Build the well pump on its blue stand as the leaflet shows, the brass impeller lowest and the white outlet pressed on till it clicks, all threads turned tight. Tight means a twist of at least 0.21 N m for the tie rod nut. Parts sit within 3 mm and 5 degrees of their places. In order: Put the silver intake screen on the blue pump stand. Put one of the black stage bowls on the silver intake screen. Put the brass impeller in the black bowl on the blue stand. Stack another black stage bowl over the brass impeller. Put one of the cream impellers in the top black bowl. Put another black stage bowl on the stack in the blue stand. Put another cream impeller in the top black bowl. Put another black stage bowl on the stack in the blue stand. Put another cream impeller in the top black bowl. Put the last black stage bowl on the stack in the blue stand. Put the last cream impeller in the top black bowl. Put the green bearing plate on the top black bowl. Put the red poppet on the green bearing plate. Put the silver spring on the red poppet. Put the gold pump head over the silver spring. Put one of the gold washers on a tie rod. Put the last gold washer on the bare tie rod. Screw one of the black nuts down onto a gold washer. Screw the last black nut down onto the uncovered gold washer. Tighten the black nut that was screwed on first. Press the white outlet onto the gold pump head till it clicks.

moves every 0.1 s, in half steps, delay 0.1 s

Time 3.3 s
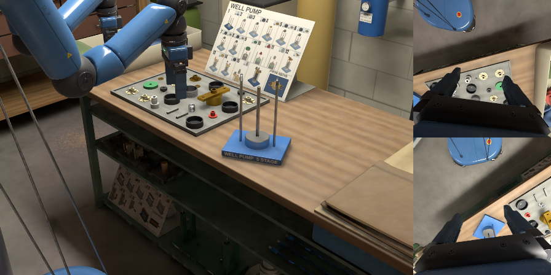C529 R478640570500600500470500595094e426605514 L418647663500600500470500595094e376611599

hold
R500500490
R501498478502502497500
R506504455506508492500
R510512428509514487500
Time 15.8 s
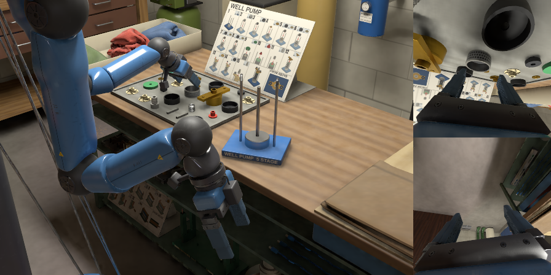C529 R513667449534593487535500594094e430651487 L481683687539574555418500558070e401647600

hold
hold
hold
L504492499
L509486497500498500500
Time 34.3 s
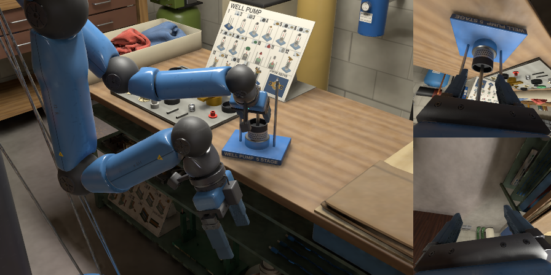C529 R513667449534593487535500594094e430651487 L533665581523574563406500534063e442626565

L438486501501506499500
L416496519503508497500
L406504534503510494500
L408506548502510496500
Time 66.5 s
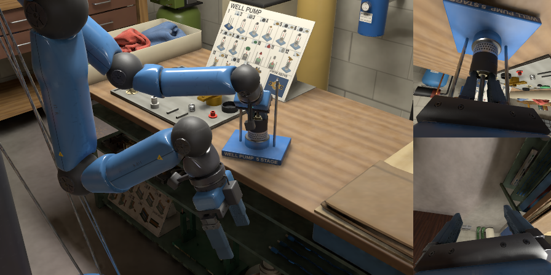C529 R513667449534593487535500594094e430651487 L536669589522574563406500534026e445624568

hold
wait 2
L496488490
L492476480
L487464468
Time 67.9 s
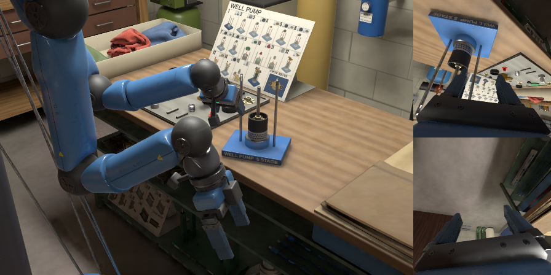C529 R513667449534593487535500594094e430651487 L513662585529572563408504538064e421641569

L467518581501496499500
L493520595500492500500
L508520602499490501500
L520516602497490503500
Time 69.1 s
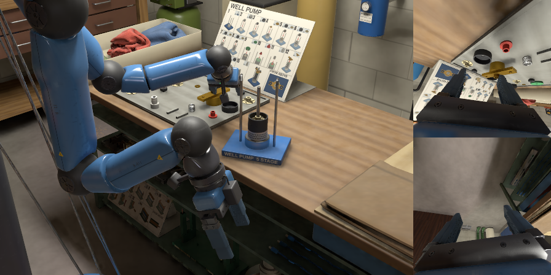C529 R513667449534593487535500594094e430651487 L516675648511574566401500515071e433634593

L505518534
L500510514
L500502503
hold
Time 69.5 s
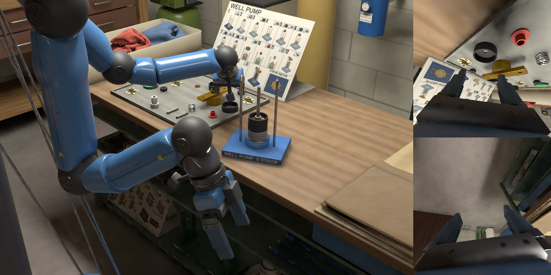C529 R513667449534593487535500594094e430651487 L517678655508575566401500513071e435632595

hold
L501512499
L500526500
L500542500
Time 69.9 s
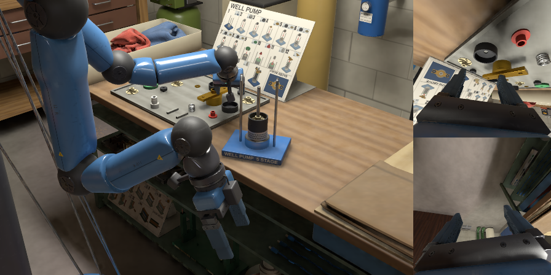C529 R513667449534593487535500594094e430651487 L518679655509575566401500513071e435632595

L500552500
L499544499
L500528500
L500514500
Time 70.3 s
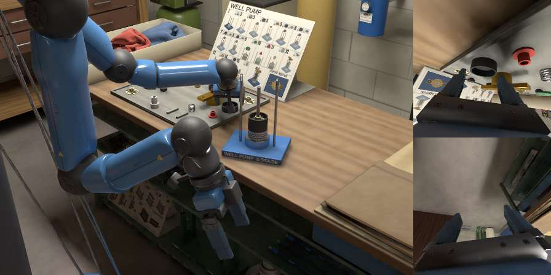C529 R513667449534593487535500594094e430651487 L518690655509574566401500513071e437631596

hold
hold
L499498499500500500482
hold
L500500500
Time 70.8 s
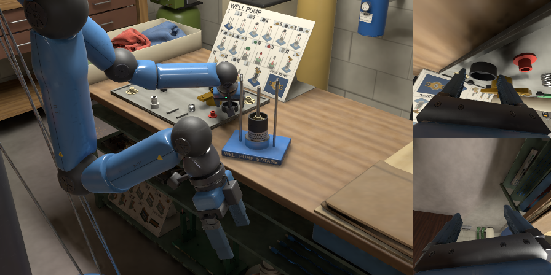C529 R513667449534593487535500594094e430651487 L518691655509574566401500513071e437631596

hold
hold
hold
hold
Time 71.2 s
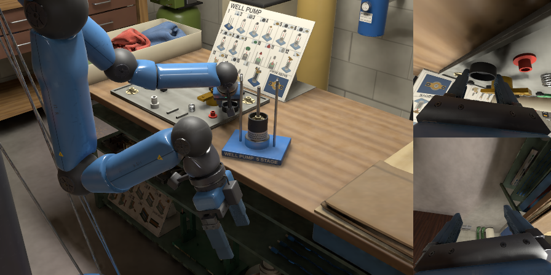C529 R513667449534593487535500594094e430651487 L518691655509574566401500513057e437631596

hold
L500484500
L501466499
L500444489500502500500
L499426476501506499500
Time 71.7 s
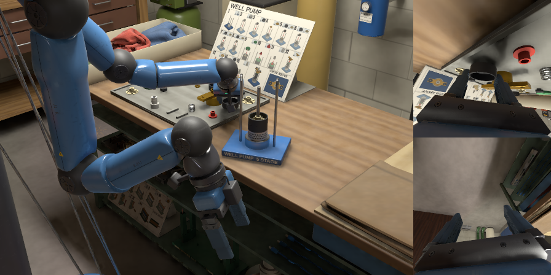C529 R513667449534593487535500594094e430651487 L518686654509575566401500513057e436631596

L501418455500510497500
L502420438500512497500
L503422428500514497500
L504424425499516499500
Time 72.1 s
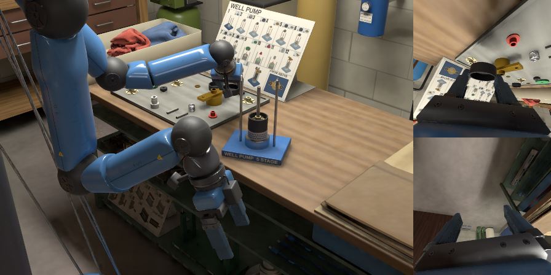C529 R512667449534593487535500594094e430651487 L518669643516574565402502522057e431635591

L508424427499514499500
L512426428499512499500
L518424428500510500500
L525424430500508500500
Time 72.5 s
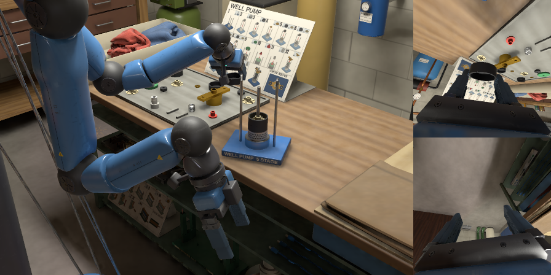C529 R513667449534593487535500594094e430651487 L520652627524575562405504532057e431636586

L530426430499504501500
L535428429500502503500
L537434426500502503500
L536442422500500503500
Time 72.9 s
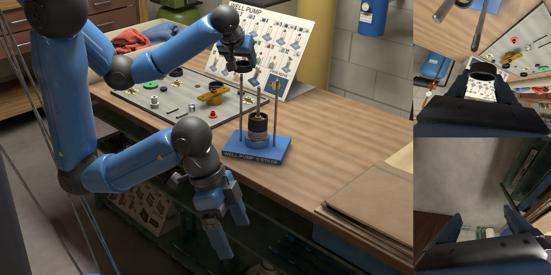C529 R513667449534593487535500594094e430651487 L528634609525575561406502535057e443627578

L529454415
L522472407500500503500
L514502407501500501500
L504528414503500500500
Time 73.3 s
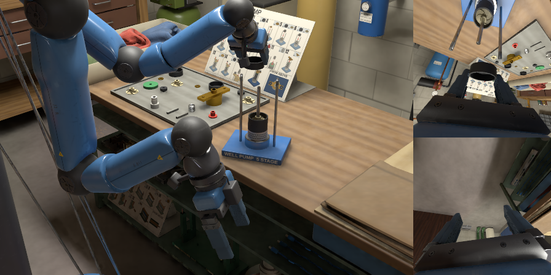C529 R513667449534593487535500594094e430651487 L533628592523575562406501534057e449620570

L499542438
L498542466
L505532506
L513522534500500500500
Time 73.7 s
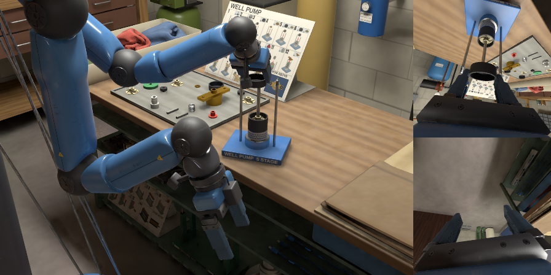C529 R513667449534593488535500594094e430651487 L533636581523574563406500534057e447620563

L514512541
L512508533
L508504517
hold
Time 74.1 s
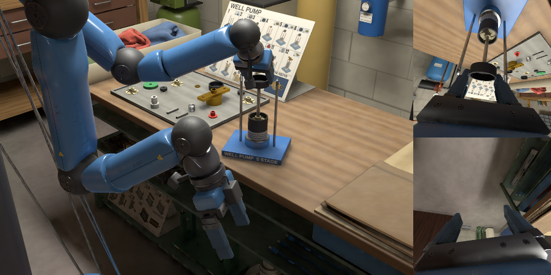C529 R513667449534593487535500594094e430651487 L536639589523574563406500534057e448620567

hold
hold
L497502500
L497508500
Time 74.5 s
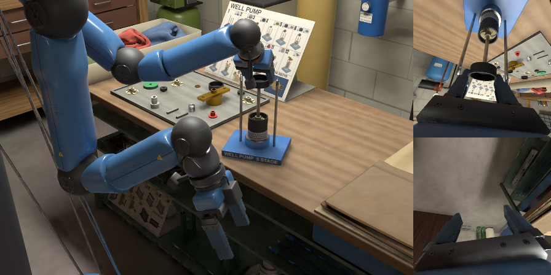C529 R513667449534593487535500594094e430651487 L536639589523574563406500534057e448620567

L499518499
L499530499
L499552499
L500572500
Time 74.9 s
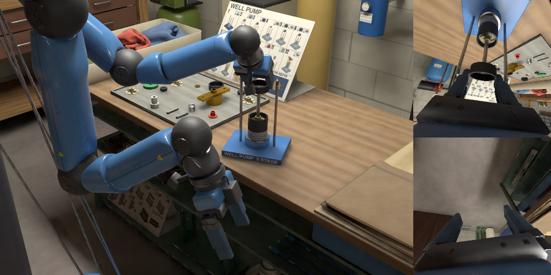C529 R513667449534593487535500594094e430651487 L536645589523574563406500534057e447622567

L499578501
L499574501
L499556499
L499534499500500500510
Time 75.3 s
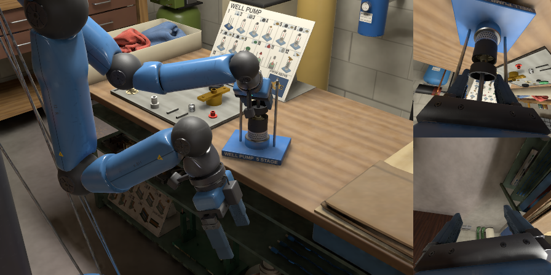C529 R513667449534593487535500594094e430651487 L536662589523574563406500534057e444625568

L499514499500500500506
hold
L500498500
hold
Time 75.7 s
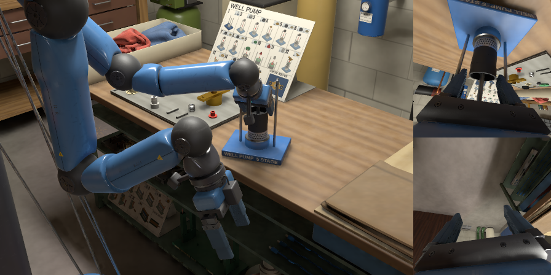C529 R513667449534593487535500594094e430651487 L536664588523574563406500534067e444625568

hold
hold
hold
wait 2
L496488490
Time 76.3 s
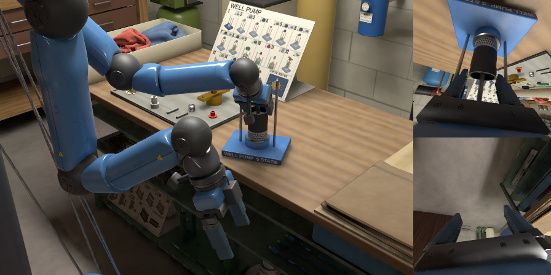C529 R513667449534593487535500594094e430651487 L536664589523574563406500534063e444625568

L491474479
L485458464
L481448457500500500467
L470458465500498500500
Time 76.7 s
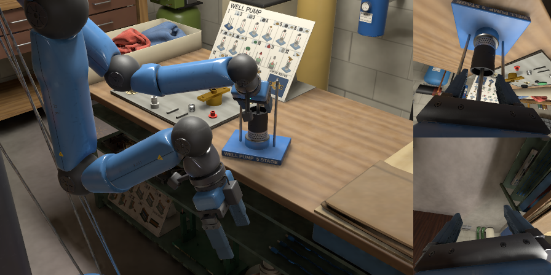C529 R513667449534593487535500594094e430651487 L534659584523574563406500534063e443625566

L454476480501496499500
L429496501501494499500
L408508519503494497500
L398514538503490497500
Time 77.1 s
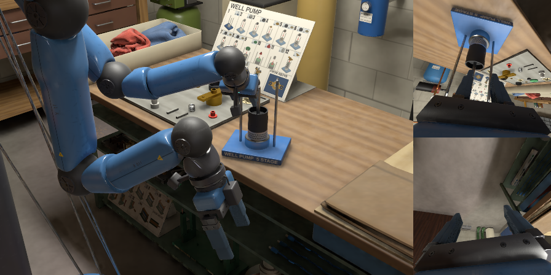C529 R513667449534593488535500594094e430651487 L521653580522574564405501532030e432634566

L401516552503488497500
L410516565501486499500
L420518576501482499500
L428516587500480500500
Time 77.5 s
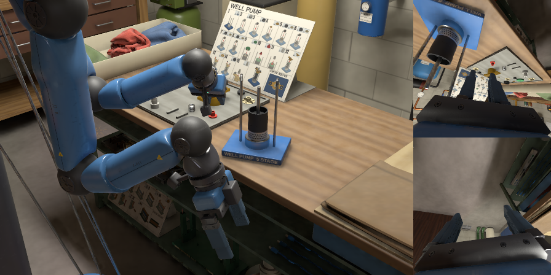C529 R512667449534593488535500594094e430651487 L503656590519572566403503525030e420642571

L432514591501480501500
L435514592501480501500
L436512593500478503500
L436510593499478501500
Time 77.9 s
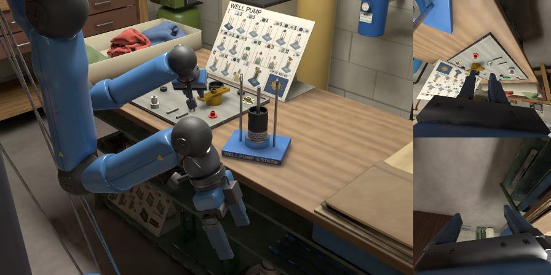C529 R513667449534593487535500594094e430651487 L486660612508572568400503508030e407647579

L437512590499476501500
L435512589500476503500
L435512589500478503500
L434512590499478501500
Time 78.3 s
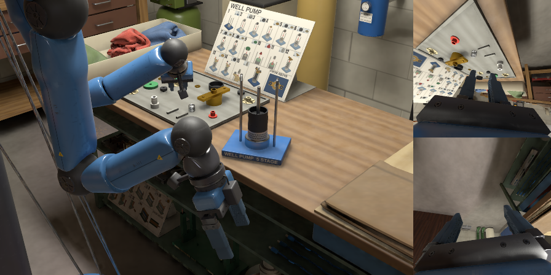C529 R513667449534593488535500594094e430651487 L472662632495573568400501491030e401649584

L435512592499478501500
L437514590500480500500
L438516589501480501500
L439516590501480501500
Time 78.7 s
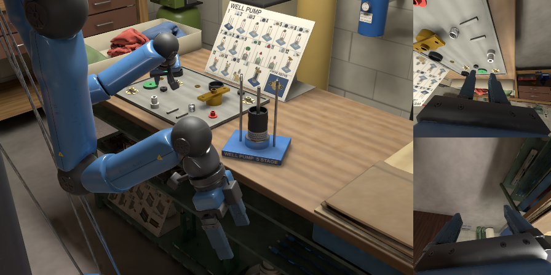C529 R513667449534593488535500594094e430651487 L459665649485574565403501477030e397649587

L441514592500482500500
L439514593500482500500
L438514592500484500500
L439516590500484500500
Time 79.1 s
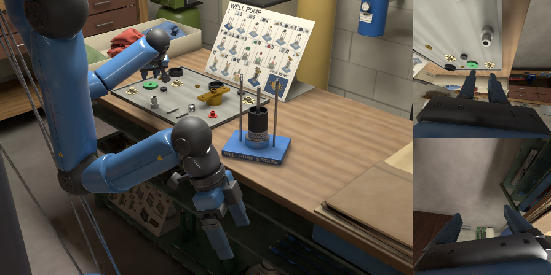C529 R513667449534593488535500594094e430651487 L446668669475574562407500463030e397649591

L441518589500484500500
L442526585500488500500
L447534575500490500500
L462532553
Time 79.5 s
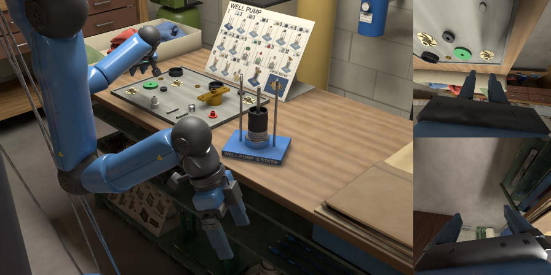C529 R513667449534593488535500594094e430651487 L432673689468575559412500452030e397648598

L478524529
L491512511
hold
hold
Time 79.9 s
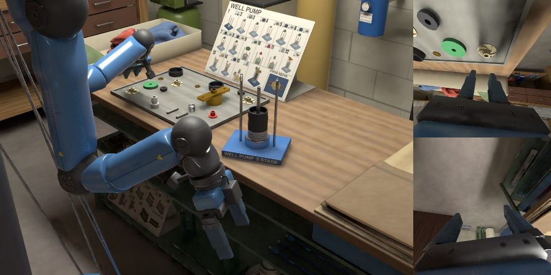C529 R512667449534593487535500594094e430651487 L426679696467575558413500450030e397648600

hold
hold
hold
L500512500
L499526499
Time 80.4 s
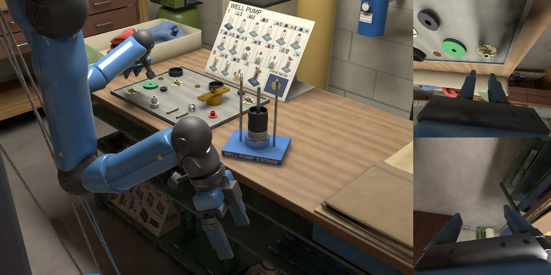C529 R513667449534593487535500594094e430651487 L426679696467575558413500450030e397648600

L496542498
L496552498
L499544499
L499528499
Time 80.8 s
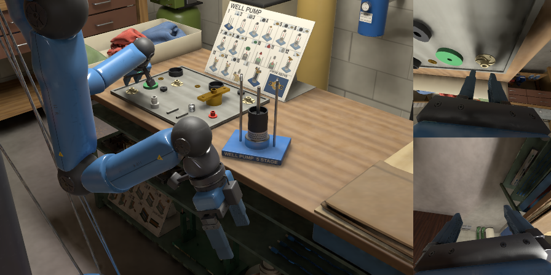C529 R513667449534593487535500594094e430651487 L426687696467575558413500450030e396648599

L500512500
L500504500
hold
L500498500500500500483
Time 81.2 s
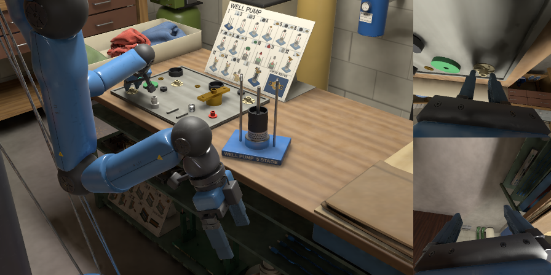C529 R513667449534593487535500594094e430651487 L426691696467575558413500450030e396648599

hold
hold
hold
hold
hold
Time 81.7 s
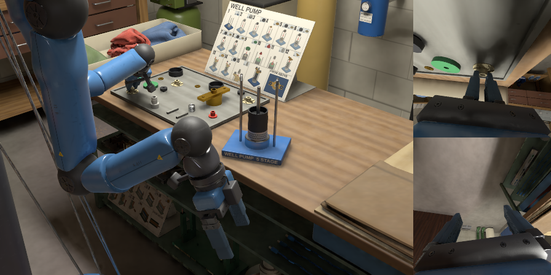C529 R513667449534593487535500594094e430651487 L426691696467575558413500450016e396648599

hold
L500500500500500500496
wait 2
L500486500
L501470499
L507460487
L518456475501504501500
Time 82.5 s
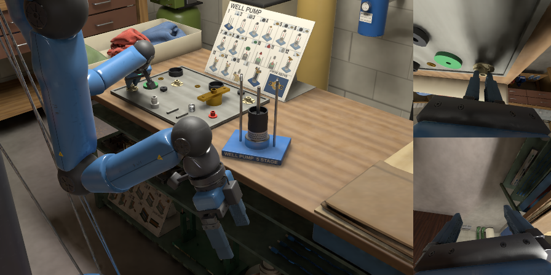C529 R513667449534593487535500594094e430651487 L426686695467575558413500450016e396648599

L535460453501508501500
L551464432501512499500
L559468420501516499500
L560472415500516500500
